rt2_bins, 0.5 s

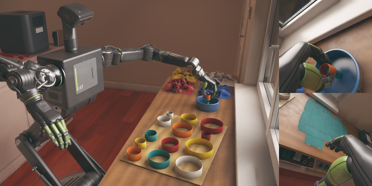R 300 -411 236, 0 0 -100, 100 0 0, 96, tips 15 -12 123, 21 106 124, 4 106 125, -13 107 122, -28 104 102. L 543 569 77, 0 0 -100, -87 -49 0, 24, tips 15 -27 124, 24 -65 125, 6 -65 125, -10 -43 56, -22 -42 51. Base. Camera 949 -957 728, -46 80 -38, 87 50 -1

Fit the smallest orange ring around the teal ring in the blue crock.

0 128 128 128 128 128 128 0 128 128 128 128 128 128 128 128 128 128 128 128 128 128 128 128 128 106 129 130 128 231 128 128 128 128 128 128 128 128 128 128 128 128 128 128 128 128 128 128
